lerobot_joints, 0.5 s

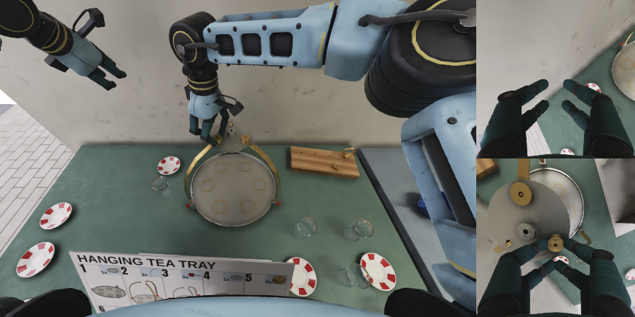R joints 119 -3 -112 69 -54 81 95, 469 72 300, 0 0 -100, -86 51 0, 18, tips 18 -17 130, 19 17 130, -19 5 126, -19 -7 127. L joints 103 67 -79 103 77 -79 81, 579 327 409, 64 0 -77, -54 -71 -45, 21, tips 19 18 131, 19 -18 131, -19 -18 131, -19 18 131. Torso joints 681. Base. Head 0 52. Camera 129 3 634, 61 0 -79, 0 -100 0
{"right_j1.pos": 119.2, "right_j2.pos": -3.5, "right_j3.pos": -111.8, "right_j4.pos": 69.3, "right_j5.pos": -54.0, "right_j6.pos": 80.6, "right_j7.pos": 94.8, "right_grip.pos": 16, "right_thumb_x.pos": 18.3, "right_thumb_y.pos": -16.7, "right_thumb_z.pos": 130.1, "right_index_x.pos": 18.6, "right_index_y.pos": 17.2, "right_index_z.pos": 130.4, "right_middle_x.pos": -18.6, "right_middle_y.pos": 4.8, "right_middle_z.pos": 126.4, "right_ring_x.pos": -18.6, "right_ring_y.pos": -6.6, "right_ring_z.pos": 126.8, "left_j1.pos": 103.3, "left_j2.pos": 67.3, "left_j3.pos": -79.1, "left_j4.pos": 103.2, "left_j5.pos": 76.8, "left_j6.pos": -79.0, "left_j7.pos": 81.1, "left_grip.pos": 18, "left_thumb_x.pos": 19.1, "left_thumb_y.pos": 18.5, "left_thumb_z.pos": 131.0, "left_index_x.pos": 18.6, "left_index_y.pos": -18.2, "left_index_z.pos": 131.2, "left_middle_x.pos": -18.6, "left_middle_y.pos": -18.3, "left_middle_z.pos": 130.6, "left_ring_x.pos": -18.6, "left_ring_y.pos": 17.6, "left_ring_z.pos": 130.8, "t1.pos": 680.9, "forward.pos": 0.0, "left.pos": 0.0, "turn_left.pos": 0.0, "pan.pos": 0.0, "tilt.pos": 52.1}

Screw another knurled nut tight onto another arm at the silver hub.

{"right_j1.pos": 115.6, "right_j2.pos": -1.0, "right_j3.pos": -104.7, "right_j4.pos": 73.6, "right_j5.pos": -61.4, "right_j6.pos": 84.1, "right_j7.pos": 45.7, "right_grip.pos": 25, "right_thumb_x.pos": 18.6, "right_thumb_y.pos": -21.9, "right_thumb_z.pos": 130.4, "right_index_x.pos": 18.6, "right_index_y.pos": 22.1, "right_index_z.pos": 130.7, "right_middle_x.pos": -18.6, "right_middle_y.pos": 9.8, "right_middle_z.pos": 127.2, "right_ring_x.pos": -18.6, "right_ring_y.pos": -11.5, "right_ring_z.pos": 127.4, "left_j1.pos": 103.3, "left_j2.pos": 67.3, "left_j3.pos": -79.1, "left_j4.pos": 103.2, "left_j5.pos": 76.8, "left_j6.pos": -79.0, "left_j7.pos": 81.1, "left_grip.pos": 18, "left_thumb_x.pos": 19.1, "left_thumb_y.pos": 18.6, "left_thumb_z.pos": 131.1, "left_index_x.pos": 18.6, "left_index_y.pos": -18.9, "left_index_z.pos": 131.3, "left_middle_x.pos": -18.6, "left_middle_y.pos": -18.9, "left_middle_z.pos": 130.6, "left_ring_x.pos": -18.6, "left_ring_y.pos": 17.6, "left_ring_z.pos": 130.9, "t1.pos": 681.0, "forward.pos": 0.0, "left.pos": 0.0, "turn_left.pos": 0.0, "pan.pos": 0.0, "tilt.pos": 52.1}
